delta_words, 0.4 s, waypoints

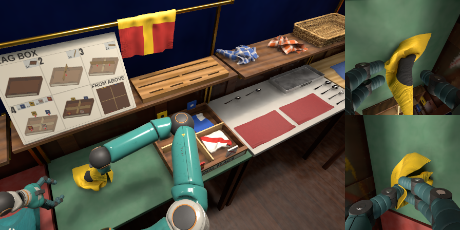R -286 825 509, -24 87 43, 41 50 -76, 0, tips 0 -5 146, 12 3 147, -12 7 147. L -462 864 407, 23 79 56, -43 -44 79, 50, tips 0 34 145, 12 -33 147, -12 -33 147. Base. Camera 1795, 1 71 70, 100 -2 0

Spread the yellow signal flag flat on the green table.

R right 32 up 53 near 19 tipnear 3 tipright 2t500512495i500491496m500491497 L right 17 up 9 near 14 tipaway 1 cw 3 tipright 7 open 1t500500500i500500500m500500500 B500500500
